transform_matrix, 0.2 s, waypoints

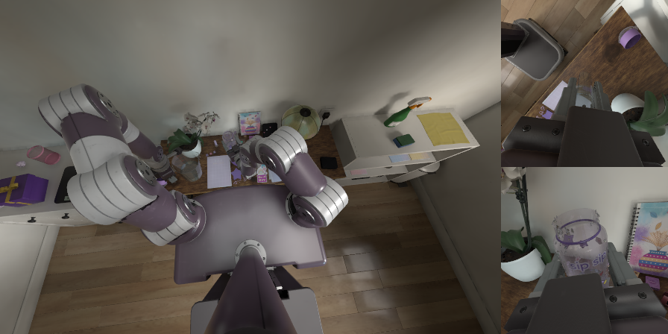R 493 57 932, 91 38 -15, 39 -92 5, 65. L 287 334 995, -6 10 -99, 85 53 0, 26. Camera 0 -4 1736, 37 -4 -93, -11 -99 0
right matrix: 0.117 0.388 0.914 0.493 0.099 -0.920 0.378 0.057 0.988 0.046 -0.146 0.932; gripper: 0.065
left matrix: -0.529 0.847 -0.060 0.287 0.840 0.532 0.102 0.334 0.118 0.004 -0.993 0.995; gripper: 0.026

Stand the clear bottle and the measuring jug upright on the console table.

right matrix: 0.138 0.265 0.954 0.560 0.080 -0.963 0.256 0.096 0.987 0.041 -0.154 0.928; gripper: 0.056
left matrix: -0.874 0.478 -0.089 0.265 0.475 0.878 0.048 0.348 0.101 0.000 -0.995 0.929; gripper: 0.016
